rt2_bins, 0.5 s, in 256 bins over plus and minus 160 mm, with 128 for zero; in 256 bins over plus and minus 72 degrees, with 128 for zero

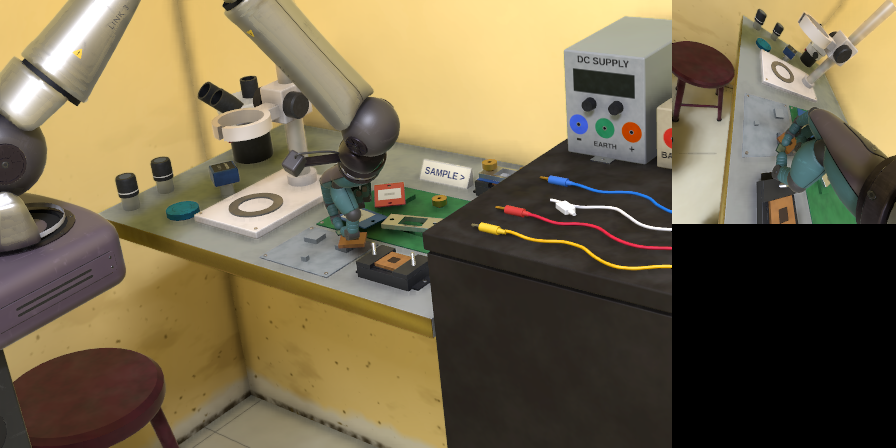R 492 -138 48, 2 5 -100, 50 87 6, 5, tips 18 31 107, 19 56 109, 6 44 64, -10 41 57, -22 41 52. Camera -593 -1151 742, 66 63 -41, 64 -76 -13

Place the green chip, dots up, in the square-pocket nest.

0 130 101 130 128 128 91 255 128 128 128 128 128 128 128 128 128 128 128 128 128 128 128
